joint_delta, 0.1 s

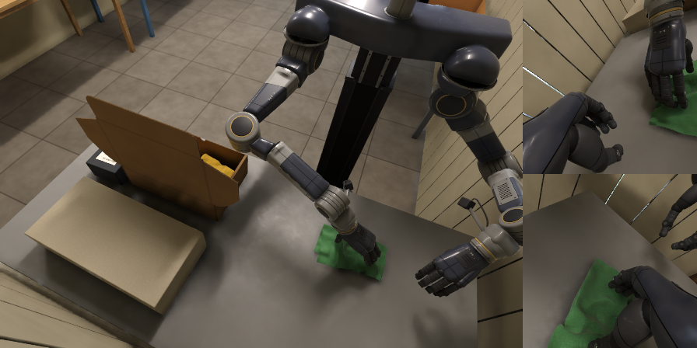R joints 9 69 -96 76 88 -45 -28, 425 128 810, -1 0 -100, 0 100 0, 84, tips 15 -3 124, 21 96 126, 4 96 125, -12 97 121, -27 98 106. L joints 83 52 -74 100 80 -70 -36, 472 301 903, 13 -11 -98, -75 64 -17, 24, tips 15 -27 124, 21 -66 126, 4 -67 125, -13 -67 121, -27 -69 110. Torso joints 549. Base. Camera 858 -24 1642, -55 -21 -81, -40 92 4

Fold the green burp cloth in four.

R498491498494496506495499t500500500i500500500m500500500r500500500l500500501 L500500500500500500500499t500500500i500499500m499500501r500500500l500500500 B500500500
